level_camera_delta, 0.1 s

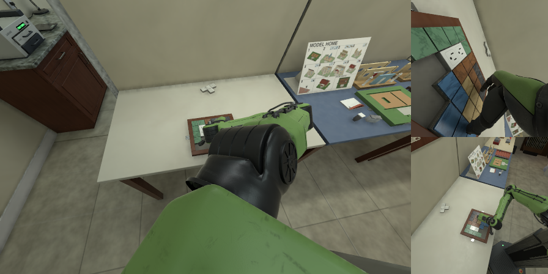R 109 609 420, 57 82 11, -14 -3 99, 55, tips 15 -1 124, 15 94 125, 6 44 74, -10 40 66. Base. Head -59 58. Camera 649, 0 85 53, 100 0 0

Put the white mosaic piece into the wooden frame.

R492490513503497500501t500501500i500500500m500500500r500500500
